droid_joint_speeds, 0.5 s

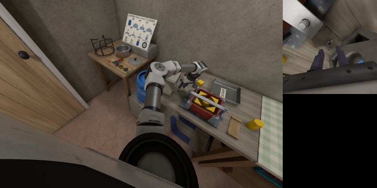R joints -17 94 107 68 91 82 95, 865 -130 841, 8 20 -98, -56 82 12, 34. Torso joints 648. Base. Camera 241 24 1432, 59 20 -79, 32 -95 0

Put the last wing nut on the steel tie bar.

[0.00, -0.07, 0.03, -0.03, 0.03, -0.07, 0.00, 0.69, 0.000, 0.000, 0.000, 0.000]
